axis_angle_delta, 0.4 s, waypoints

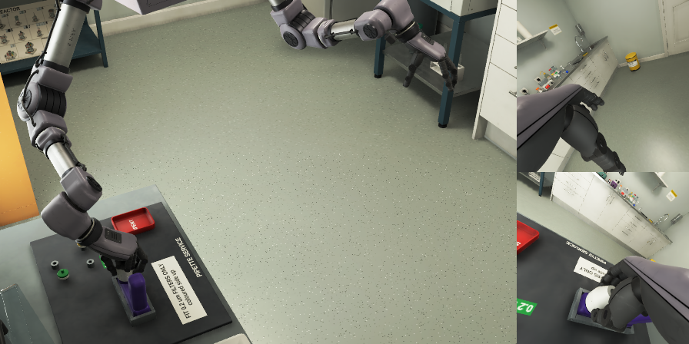R 421 -459 852, 1 -1 -100, 50 87 0, 32, tips 15 23 124, 23 71 125, 5 69 125, -12 42 56, -28 39 51. L 576 429 1061, 13 -4 -99, -86 -50 -9, 96, tips 15 12 123, 26 -105 124, 5 -106 125, -16 -106 122, -40 -102 103. Base. Camera 1515 -969 1990, -61 52 -60, 66 75 -2

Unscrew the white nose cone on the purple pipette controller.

right position: 0.0 0.1 0.0; rotation: 0.01 0.01 1.00 48.8; gripper: 1.7; thumb: 0.5 4.0 -1.7; index: -0.2 -2.2 -0.7; middle: 0.0 -2.2 -0.9; ring: 0.0 0.0 0.0; little: 0.0 0.0 0.1
left position: 0.0 0.0 0.0; rotation: -0.90 -0.23 -0.36 0.1
base: 0.0 0.0 0.0
